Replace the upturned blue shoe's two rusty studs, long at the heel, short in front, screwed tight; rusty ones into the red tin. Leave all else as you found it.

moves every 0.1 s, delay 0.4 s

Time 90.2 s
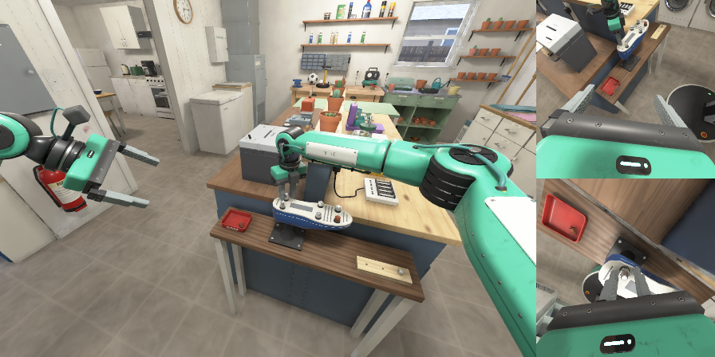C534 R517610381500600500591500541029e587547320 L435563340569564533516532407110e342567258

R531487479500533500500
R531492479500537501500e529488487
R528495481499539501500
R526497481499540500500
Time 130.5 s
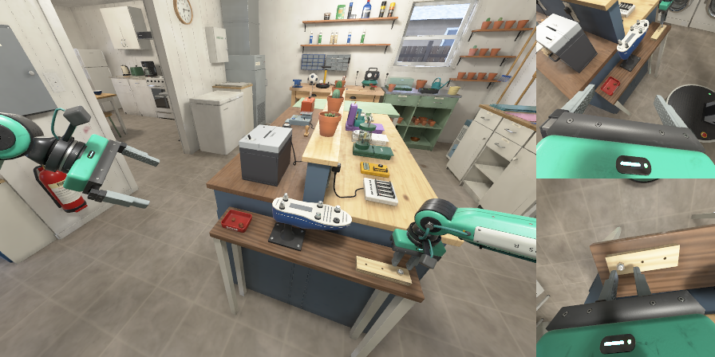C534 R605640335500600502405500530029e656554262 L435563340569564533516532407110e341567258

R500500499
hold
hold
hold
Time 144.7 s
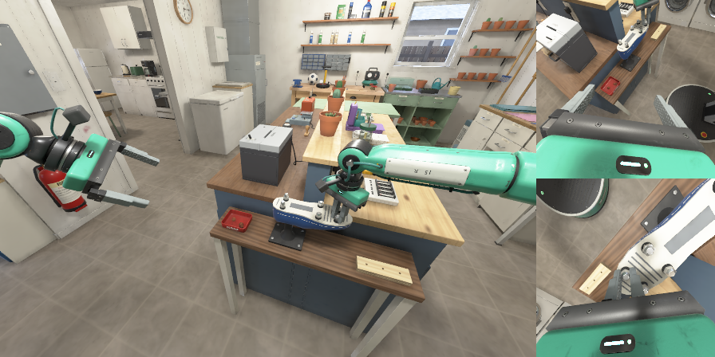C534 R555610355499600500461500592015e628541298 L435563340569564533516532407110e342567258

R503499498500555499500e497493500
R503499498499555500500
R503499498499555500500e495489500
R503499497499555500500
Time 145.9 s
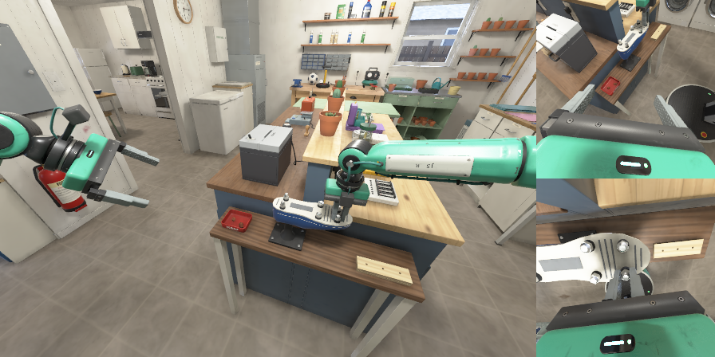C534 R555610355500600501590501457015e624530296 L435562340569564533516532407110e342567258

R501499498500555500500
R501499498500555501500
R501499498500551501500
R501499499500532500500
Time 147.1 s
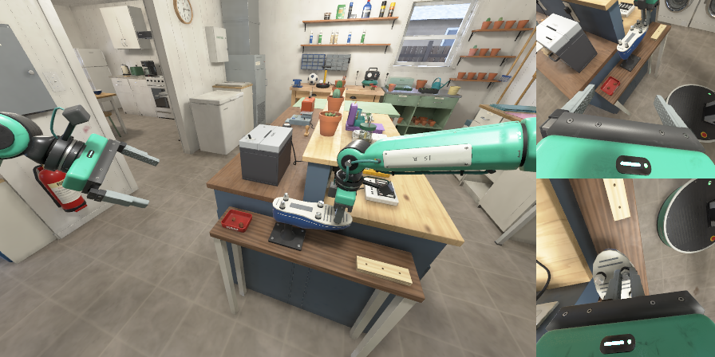C534 R555610355500600500463500407015e619521296 L435563340569564533516532407110e342567258

R501500499500477500500e501504502
R501500498500457500500
R501500498500448500500
R501500499500446500500
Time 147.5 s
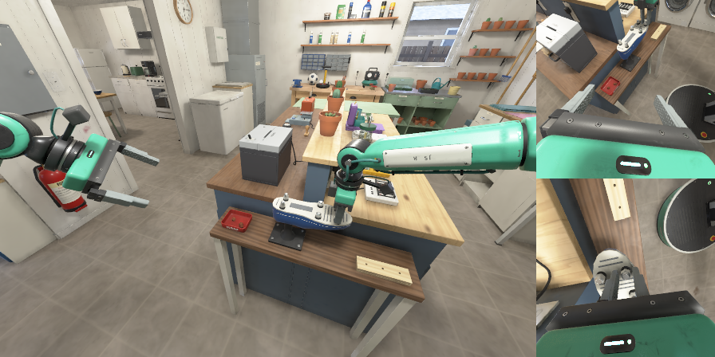C534 R555610355501600500463500407025e619521296 L435563340569564533516532407110e342567258

R501499499500446500500
R501499499500446500500e503510502
R501499499500446500500
R500500499501446500500
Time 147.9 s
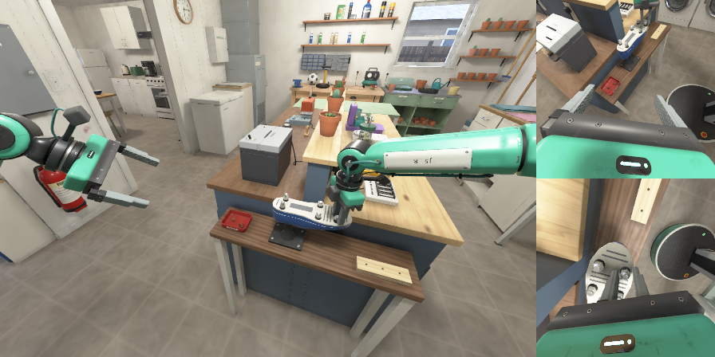C534 R555610355500600500534500406025e622526297 L435563340569564533516532407110e342566258

R501500498500446500500
R501499498500446500500e503510502
R501499499500446500500
R501500499500446500500
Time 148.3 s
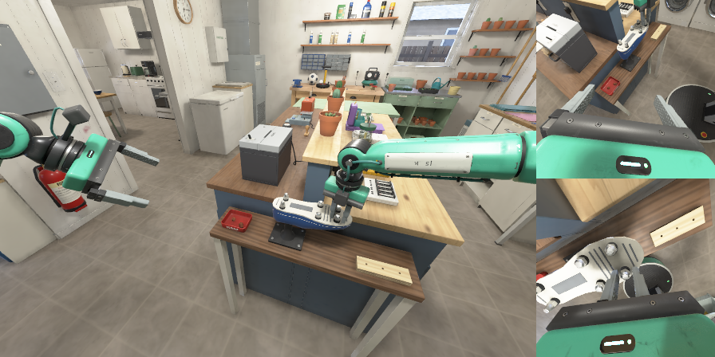C534 R555610355500600500591500459025e624530297 L435563340569564533516532407110e342567258

R501500499500446500500e502510502
R501499499500445500500
R500499499500445500500e501508502
R501500499500446501500
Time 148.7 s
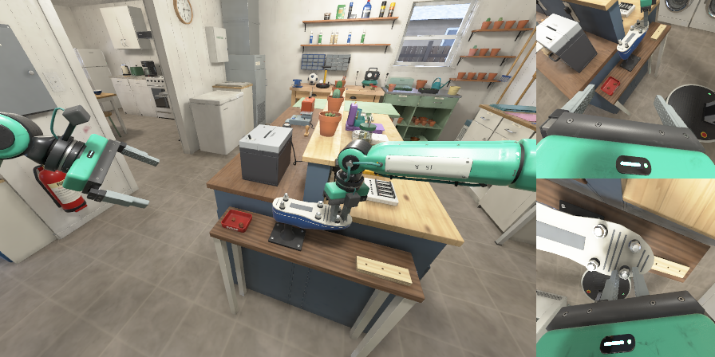C534 R555610355500600500593500537025e626535297 L435563340569564533516532407110e342567258

R501499499500446501500e501506501
R501500498500446500500
R500499499500446500500
R501499499500446500500
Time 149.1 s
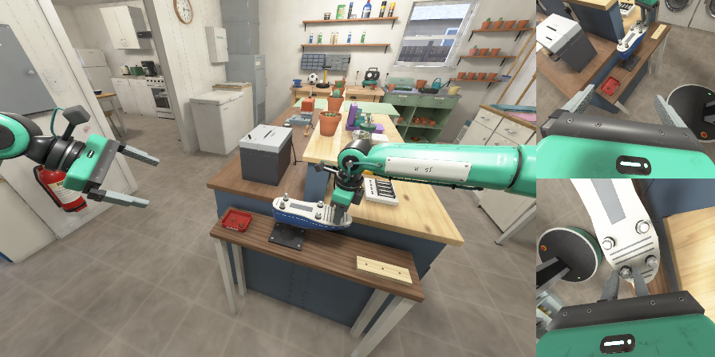C534 R555610355500600500537500593025e627538297 L435563340569564533516532407110e342567258

R501499499500446500500e500506502
R501500498500446500500
R500499499500446500500
R501499499500446500500e501507501
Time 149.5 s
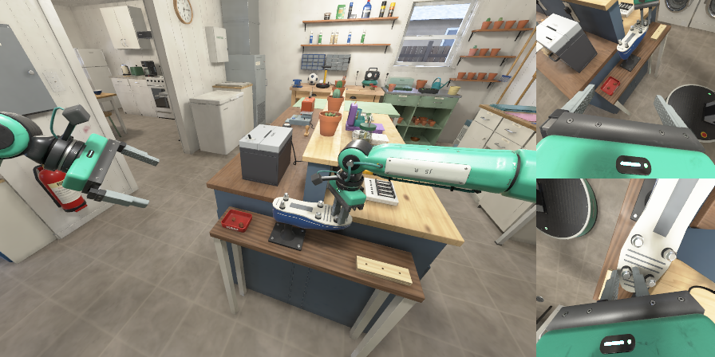C534 R555610355500600500459500591025e628541298 L435562340569564533516532407110e342567258

R501500499500446500500
R501500499500449500500e500504501
R501499499500468500500
R501499499500488500500
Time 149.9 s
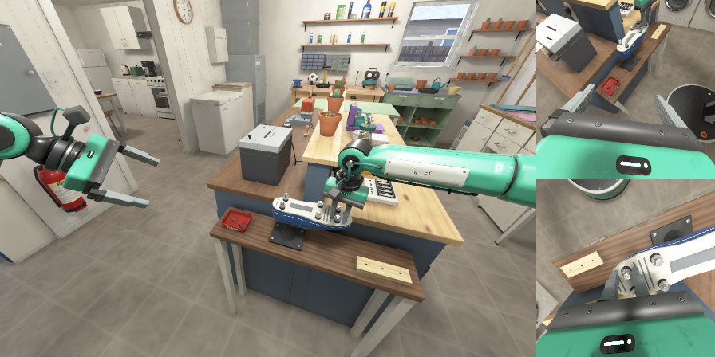C534 R555610355500600500410500543025e628543298 L435563340569564533516532407110e342566258

hold
R501499499500500500475
hold
hold
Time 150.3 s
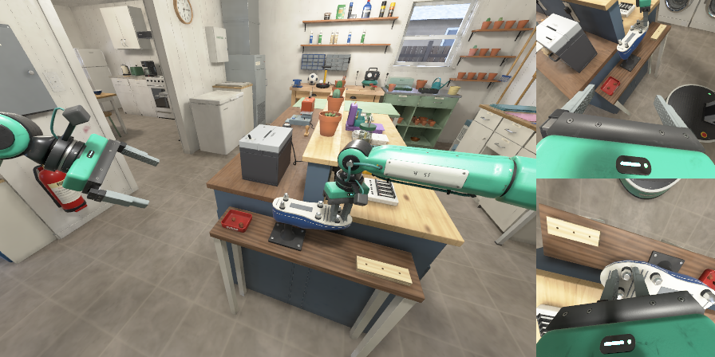C534 R555610355500600499401500485025e628545298 L435563340569564533516532407110e342567258

R502499499501501500500
R502499499501504500500
R502499499500523500500
R502499499500543500500
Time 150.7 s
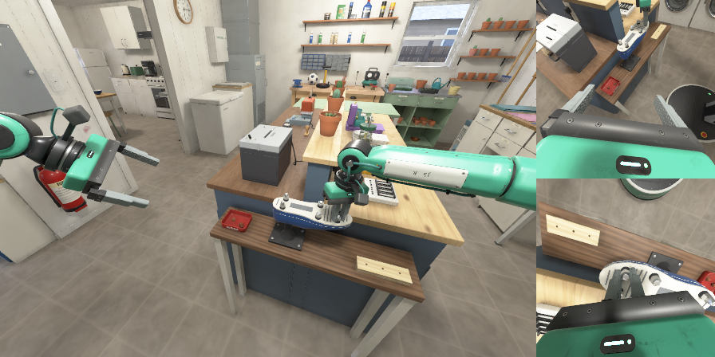C534 R555610355500600499401500485015e629545298 L435563340569564533516532407110e342567258

R502499499500553500500e498494500
R502499499500555500500
R502499499500555500500
R503499499500555500500e498493500
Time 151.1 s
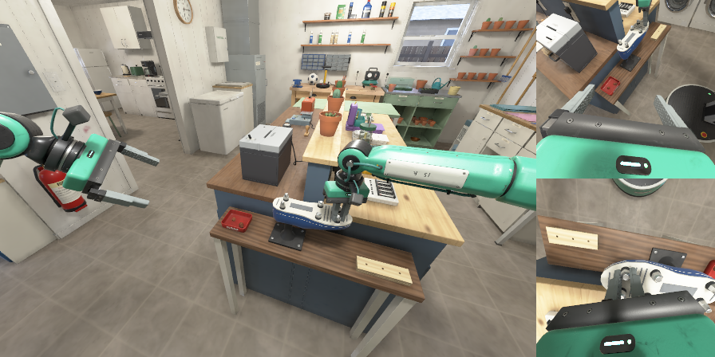C534 R555610355500600500400500507015e629545298 L435563340569564533516532407110e342567258

R503499499500555500500
R503499499500555500500
R503499498500555500500e497493500
R503499498500555500500
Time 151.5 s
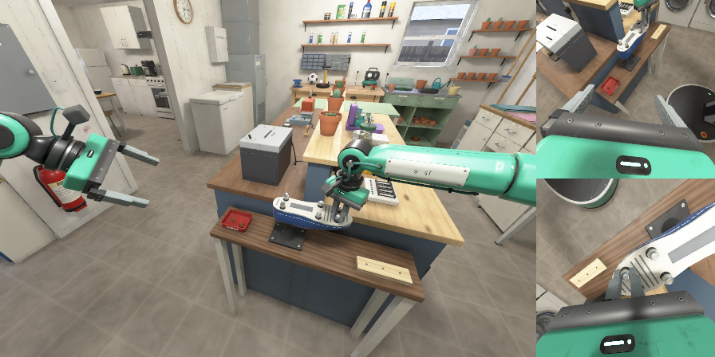C534 R555610355500600500444500583015e628542298 L435563340569564533516532407110e342567258

R503499498500555499500
R503499498500555499500e496492501
R503499498500555500500
R503499498500555500500
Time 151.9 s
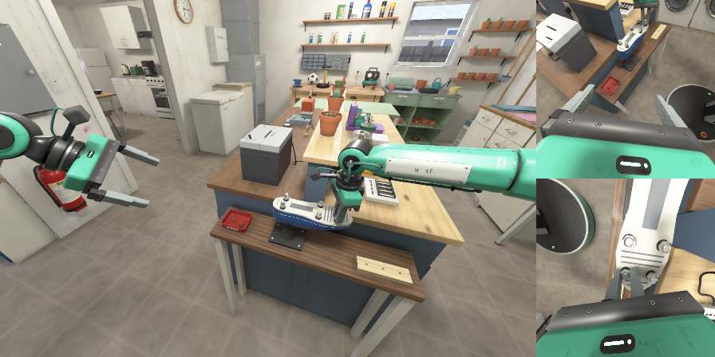C534 R555610355499600500520500598015e628539297 L435563340569564533516532406110e342567258

R503499498499555500500e496491500
R503499497499555500500
R502499497500555500500
R502499497499556500500e495490500
